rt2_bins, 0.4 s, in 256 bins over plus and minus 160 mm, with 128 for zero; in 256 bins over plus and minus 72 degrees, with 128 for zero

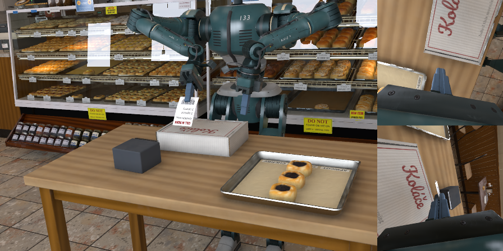R 527 -19 182, 74 14 -66, 67 -2 74, 0. L 518 189 148, 7 -17 -98, -100 -1 -7, 0. Base. Camera 1889 697 559, -84 -45 -29, -45 89 -8

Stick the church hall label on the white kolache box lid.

0 91 150 126 128 129 130 255 128 128 128 128 128 128 254 128 128 128
